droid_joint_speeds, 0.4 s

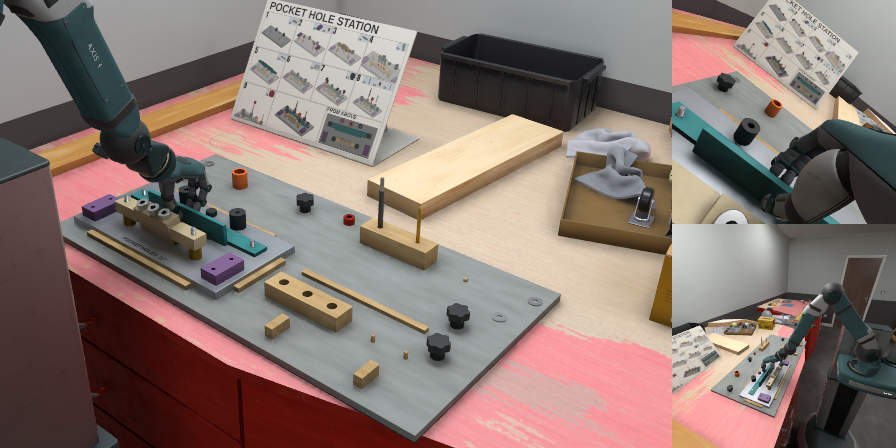R joints 84 35 123 -21 10, 140 -524 68, 11 -10 -99, -2 -99 10, 19, tips 15 31 125, 25 64 125, 7 64 125. Torso joints 753. Base. Camera -866 302 779, 54 -68 -50, -78 -63 1

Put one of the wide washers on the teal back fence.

[0.00, -0.06, 0.01, 0.04, 0.00, 0.80, 0.000, 0.000, 0.000, -0.003, -0.004, 0.000, -0.002, -0.004, 0.000, 0.000, 0.000, 0.000, 0.000]
